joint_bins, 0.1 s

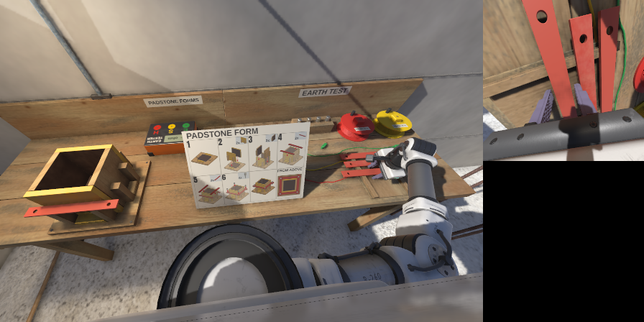R joints 94 75 -82 59 -104 71 -123, 588 -617 27, 27 -15 -95, 96 -2 28, 41. Torso joints 664. Base. Camera 243 -8 648, 60 -7 -80, -11 -99 0

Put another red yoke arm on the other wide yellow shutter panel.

128 128 128 128 128 128 128 2 128 128 128 128
